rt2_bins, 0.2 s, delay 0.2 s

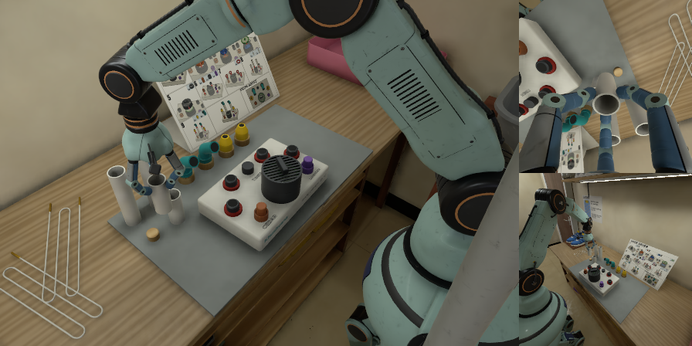R 507 233 191, 0 0 -100, 87 50 0, 33, tips 0 -24 146, 23 13 146, -20 12 146. Base. Camera 2 531 756, 44 -56 -70, -78 -62 1

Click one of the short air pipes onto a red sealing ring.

0 105 100 128 128 128 153 223 128 128 128 128 128 128 128 128 128 128 128 128
